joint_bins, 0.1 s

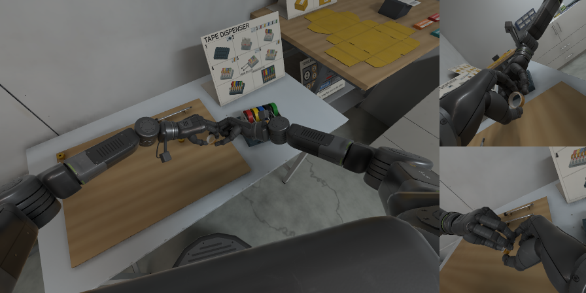R joints 36 45 -63 83 139 -26 -15, 469 -94 108, -19 91 -38, 98 18 -5, 23, tips 15 20 125, 15 73 126, 6 43 74, -10 40 66, -21 39 59. L joints 53 24 -78 76 125 -29 -73, 467 -77 111, 5 -53 -85, -18 83 -53, 31, tips 16 -22 124, 24 -68 125, 7 -68 125, -10 -43 56, -22 -41 51. Torso joints 349. Base. Head -13 56. Camera 66 -17 678, 53 -12 -84, -22 -97 0

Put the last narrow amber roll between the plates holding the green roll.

128 128 128 128 128 128 128 43 128 129 128 128 126 128 128 128 128 128 128 128 128 128 128 128 128 128 128 128 128 128 42 128 128 128 128 128 128 128 128 128 128 128 128 128 128 128 128 128 128 128 128 128
